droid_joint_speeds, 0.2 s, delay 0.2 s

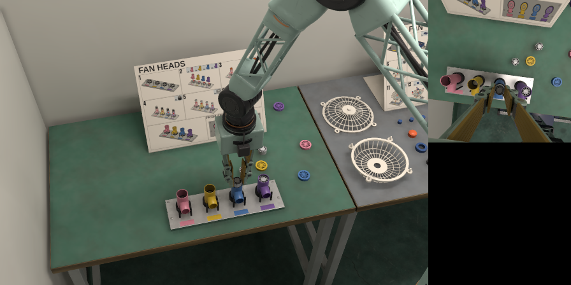R joints 48 44 115 0 21 42, 498 -516 916, 0 0 -100, -100 0 0, 28. Torso joints 215. Base. Camera 758 382 2144, -14 -64 -75, -98 22 -1

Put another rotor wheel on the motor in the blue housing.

[0.00, 0.01, 0.00, 0.00, -0.01, 0.00, 0.87, 0.000, 0.000, 0.000, 0.00]
